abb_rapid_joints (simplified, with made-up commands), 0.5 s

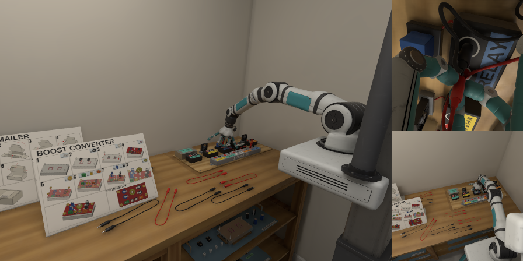R joints 15 75 46 11 50 -156, 805 -157 51, 19 10 -98, -70 71 -6, 9, tips 0 -12 132, 104 -33 137, 7 11 132, -7 9 131, -103 -34 138. Torso joints 814. Base. Camera -198 864 570, 76 -59 -28, -60 -80 4
MoveAbsJ [14.8,75.1,46.1,11.4,49.8,-156.5], v10, fine, tool0;
g_MoveTo 9.1;
Set_thumb [0.0,-12.3,131.9];
Set_index [103.7,-33.2,137.3];
Set_middle [7.1,11.5,132.4];
Set_ring [-7.3,9.3,131.3];
Set_little [-102.5,-33.5,137.7];
Set_torso [813.9];
Set_base [0.0,0.0,0.0];

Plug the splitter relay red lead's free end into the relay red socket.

MoveAbsJ [14.3,73.9,46.5,11.0,50.7,-155.6], v30, fine, tool0;
g_MoveTo 6.8;
Set_thumb [0.0,-11.5,131.2];
Set_index [106.8,-34.2,134.6];
Set_middle [6.6,9.6,131.6];
Set_ring [-6.8,8.9,131.0];
Set_little [-102.2,-33.5,137.9];
Set_base [0.0,0.1,0.0];
